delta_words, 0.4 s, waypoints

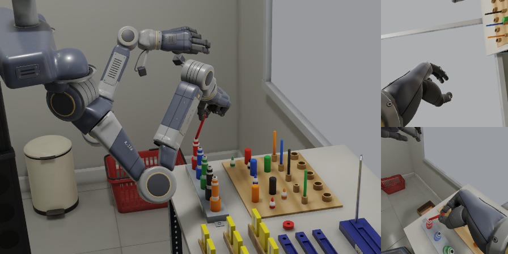R 17 702 1655, -28 90 33, 76 -1 66, 0, tips 15 34 125, 17 51 125, 6 45 63, -10 43 56, -22 42 51. L 10 582 1900, 69 41 59, -72 34 61, 33, tips 15 -22 124, 24 -71 125, 6 -71 125, -10 -40 66, -21 -39 59. Base. Camera 905, -2 41 91, 100 4 0

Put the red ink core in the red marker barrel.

R left 6 up 3 away 8 tipnear 4 tipright 4t502514495i501493497m500499501r500499500l500500500 L right 0 close 1t500500500i500500500m500500500r500500500l500500500 B500500500
